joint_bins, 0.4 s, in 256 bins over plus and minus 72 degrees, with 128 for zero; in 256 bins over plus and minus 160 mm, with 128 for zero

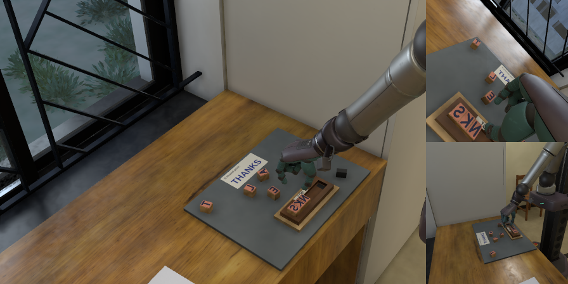R joints -60 37 -45 131 -38 -23 60, 447 136 79, 2 0 -100, 98 19 2, 21, tips 14 22 124, 15 72 126, 6 43 72, -10 40 64, -22 40 56. Torso joints 644. Camera -25 982 1040, 49 -58 -65, -79 -61 -6

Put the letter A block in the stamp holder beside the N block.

166 145 134 90 63 81 124 56 128 128 128 128 128 128 128 129 130 128 128 129 129 128 130 128
